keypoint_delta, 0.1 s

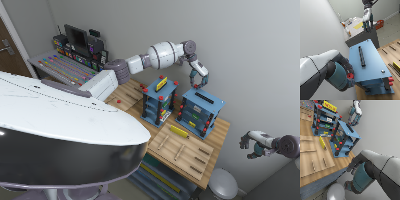R 522 693 415, 0 100 1, -3 -1 100, 31, tips 22 32 153, 33 84 154, 9 83 154. L 339 621 848, 0 100 -1, -90 0 43, 18, tips 22 -39 153, 34 -76 155, 9 -78 154. Base. Camera 890, 3 67 74, 100 -5 0

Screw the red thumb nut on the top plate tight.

R500500500500500504500500495t500500500i500500500m500500500 L500498500512501494488501506t500500500m500500500 B500500500
